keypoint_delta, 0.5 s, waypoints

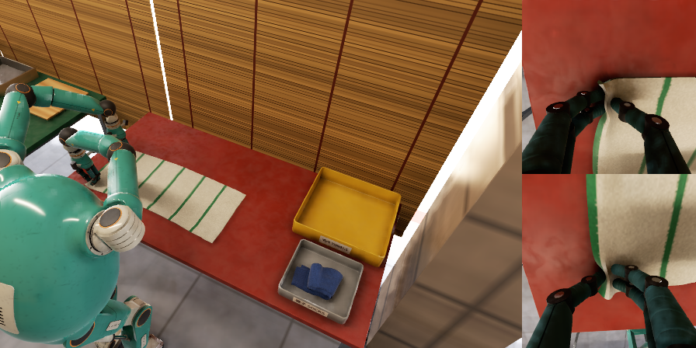R -677 1117 1022, 6 100 -3, 93 -6 -37, 8, tips 0 -13 146, 12 11 146, -12 12 146. L -592 1117 1210, 6 100 -3, 92 -7 -40, 7, tips 0 11 145, 12 -14 146, -12 -12 147. Base. Camera 1135, 3 72 70, 100 -4 0

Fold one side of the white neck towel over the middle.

R504502498508499497494499503t500506500i500495500m500494501 L504501499492501501501500497t500503500i500507500m500509500 B500500500
